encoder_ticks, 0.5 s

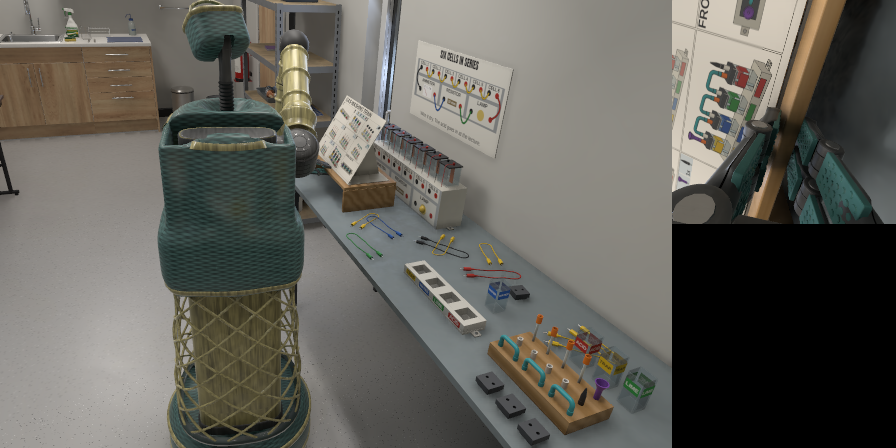R joints 125 5 6 125 -99 -83 -92, 590 -419 110, 16 -95 -26, -4 25 -97, 19. Torso joints 628. Base. Camera -1515 -2 957, 86 -20 -46, -20 -98 5
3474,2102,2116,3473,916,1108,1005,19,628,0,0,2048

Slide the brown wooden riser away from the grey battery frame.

3470,2060,2191,3479,991,1077,1015,0,629,0,0,2048
